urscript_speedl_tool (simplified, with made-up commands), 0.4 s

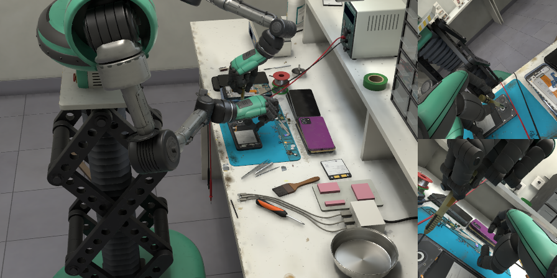R 161 1073 1592, 58 79 19, 75 -62 25, 15, tips 17 26 106, 17 68 108, 7 44 74, -10 40 66, -21 39 59. L 88 1010 1671, 1 100 2, 100 -1 4, 6, tips 15 -36 125, 24 -57 126, 6 -57 125, -10 -42 59, -22 -40 54. Base. Camera 1888, -1 58 81, 100 1 0

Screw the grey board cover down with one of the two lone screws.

right: speedl(in_tool([0.000, 0.000, 0.000, 0.00, 0.00, 0.00]), a=5)
right: rq_move(215)
right: set_thumb([0.000, 0.000, 0.000])
right: set_index([0.000, 0.000, 0.000])
right: set_middle([0.000, 0.000, 0.000])
right: set_ring([0.000, 0.000, 0.000])
right: set_little([0.000, 0.000, 0.000])
left: speedl(in_tool([-0.005, -0.001, -0.001, -0.03, 0.00, 1.38]), a=5)
left: rq_move(255)
left: set_thumb([0.000, 0.000, 0.000])
left: set_index([0.000, 0.000, 0.000])
left: set_middle([0.000, 0.000, 0.000])
left: set_ring([0.000, 0.000, 0.000])
left: set_little([0.000, 0.000, 0.000])
set_base([0.000, 0.000, 0.000])
